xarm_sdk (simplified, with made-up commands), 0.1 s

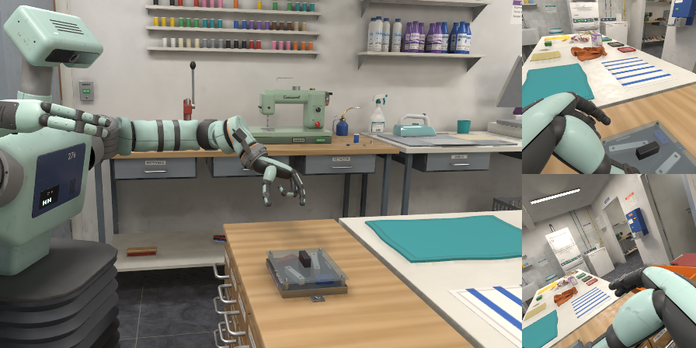R 350 -309 330, 54 78 -30, 84 -54 10, 81, tips 13 -10 103, 18 89 104, 3 90 105. L 606 32 142, 21 -64 -74, -94 -33 2, 41, tips 13 -3 105, 13 -76 105, 5 -37 62. Base. Camera 687 -917 411, -14 97 -22, 99 14 2
right.set_servo_cartesian([350.3, -308.6, 330.5, 161.9, -71.6, 74.4])
right.set_gripper_position(850)
right.move_thumb(12.6, -10.3, 103.3)
right.move_index(17.8, 89.0, 104.3)
right.move_middle(3.4, 89.6, 105.3)
left.set_servo_cartesian([605.7, 32.1, 142.0, 178.5, -42.0, -69.9])
left.set_gripper_position(431)
left.move_thumb(12.7, -2.7, 104.7)
left.move_index(12.8, -75.5, 105.3)
left.move_middle(5.3, -36.9, 61.9)
base.move(0.0, 0.0, 0.0)

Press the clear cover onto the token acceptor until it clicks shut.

finish()
